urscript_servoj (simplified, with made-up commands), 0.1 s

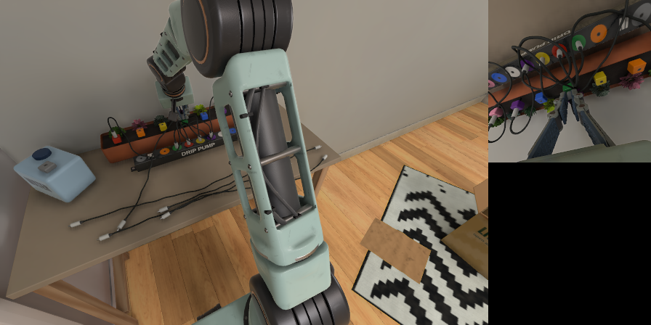R joints 3 28 9 92 -25 30 29, 699 8 907, 54 -10 -84, 13 99 -3, 11. Torso joints 210. Base. Camera -7 100 1348, 63 -30 -71, -43 -90 0
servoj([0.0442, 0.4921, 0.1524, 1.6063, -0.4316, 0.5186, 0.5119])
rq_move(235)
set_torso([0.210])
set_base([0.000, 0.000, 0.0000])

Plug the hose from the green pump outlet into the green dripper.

servoj([0.0450, 0.4916, 0.1535, 1.6047, -0.4306, 0.5210, 0.5103])
rq_move(207)
